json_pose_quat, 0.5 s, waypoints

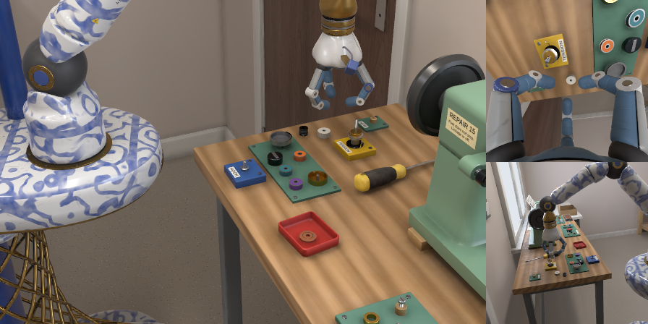R 570 15 90, 1 0 -100, -91 42 -1, 39, tips 0 -28 132, 24 13 133, -24 14 133. Base. Camera 306 -1210 738, 6 85 -53, 100 -8 -3
{"arm": {"position": [0.570, 0.015, 0.090], "rotation": [0.004, -0.540, 0.842, -0.003], "gripper": 0.039, "thumb": [0.000, -0.028, 0.132], "index": [0.024, 0.013, 0.133], "middle": [-0.024, 0.014, 0.133]}, "base": [0.000, 0.000, 0.000]}

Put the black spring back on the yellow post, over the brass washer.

{"arm": {"position": [0.530, 0.051, 0.082], "rotation": [0.005, -0.319, 0.948, 0.001], "thumb": [0.000, -0.028, 0.133], "index": [0.024, 0.014, 0.133]}}
